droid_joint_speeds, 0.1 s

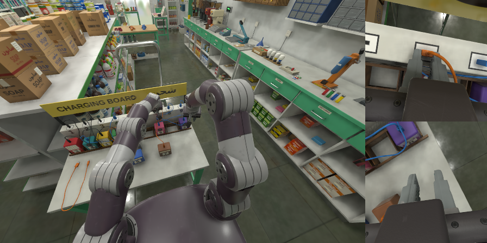R joints 1 11 23 100 -14 27 31, 501 -223 230, 33 -12 -94, -34 -94 0, 26. L joints -22 60 12 39 -17 40 32, 704 -23 172, 53 -1 -85, -1 -100 0, 16. Torso joints 710. Base. Camera 17 -24 784, 64 -19 -74, -29 -96 0

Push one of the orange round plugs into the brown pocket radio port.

[0.00, 0.00, 0.00, 0.00, 0.00, 0.00, 0.00, 0.73, 0.00, 0.00, 0.00, 0.00, 0.00, 0.00, 0.00, 1.00, 0.000, 0.000, 0.000, 0.00]
